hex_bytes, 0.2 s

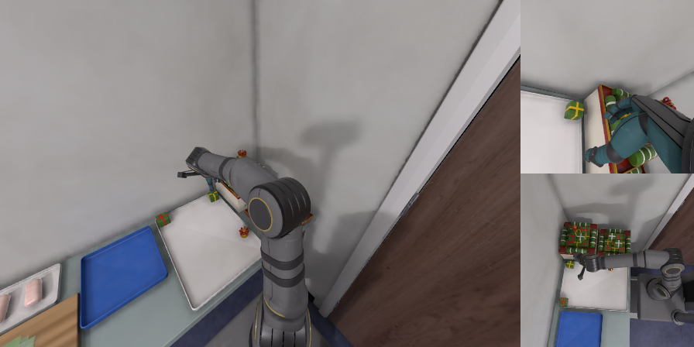R -186 461 542, 1 100 0, 3 0 100, 53, tips 13 6 105, 18 72 105, 3 72 105. Base. Camera 620, 0 59 80, 100 0 0

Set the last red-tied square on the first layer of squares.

A417988937FE7FA62554F800800800800800800800800800800800800
